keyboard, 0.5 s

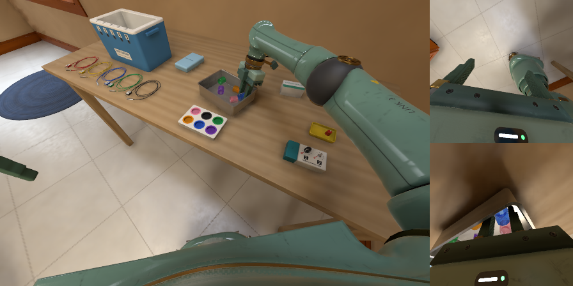R 124 407 512, -14 98 -13, 41 -6 -91, 29. L -444 283 98, 0 100 -1, 99 0 16, 110. Camera 428, 0 84 55, 100 0 0

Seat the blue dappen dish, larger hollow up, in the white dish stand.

R> a7 r84 s7 i4 q3 l3 x5
